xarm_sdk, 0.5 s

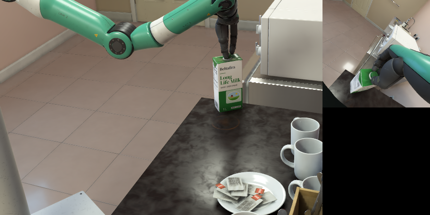R 616 -451 221, 0 0 -100, 82 57 0, 17, tips 22 39 153, 34 77 155, 9 76 154. Camera -408 -1652 895, 46 74 -49, 82 -56 -9
arm.set_servo_cartesian([615.7, -450.6, 221.2, 179.9, -0.1, 125.1])
arm.set_gripper_position(120)
arm.move_thumb(21.7, 39.1, 153.1)
arm.move_index(33.5, 76.7, 154.5)
arm.move_middle(9.1, 75.8, 154.0)

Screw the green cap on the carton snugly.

arm.set_servo_cartesian([616.0, -450.7, 212.6, 179.9, 0.0, 118.0])
arm.set_gripper_position(12)
arm.move_thumb(22.3, 45.0, 151.5)
arm.move_index(33.5, 73.7, 153.7)
arm.move_middle(9.1, 72.8, 153.0)
